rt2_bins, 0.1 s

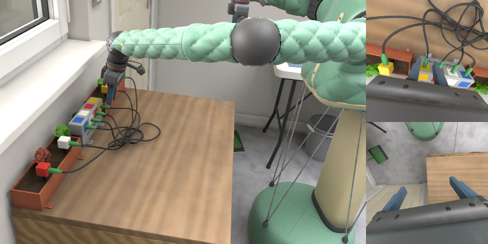R 483 -80 302, 0 0 -100, 0 100 0, 110. L 947 165 110, 17 -3 -98, 18 98 0, 30. Camera 778 1307 710, -7 -86 -51, -100 4 8

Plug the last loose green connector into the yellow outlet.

0 128 128 128 128 128 128 0 115 130 142 128 128 128 94
